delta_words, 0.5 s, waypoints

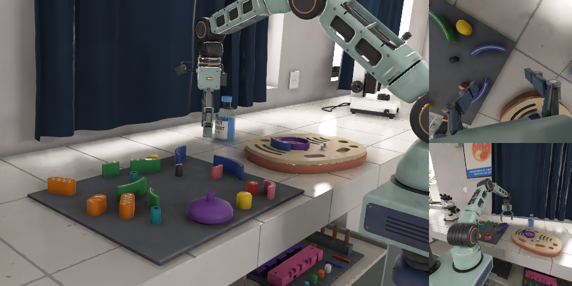R -8 293 1277, 1 100 0, -6 0 100, 120. Base. Camera 400, 1 25 97, 100 -5 0

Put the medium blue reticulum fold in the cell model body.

R left 68 down 38 near 23 cw 8 B500500500
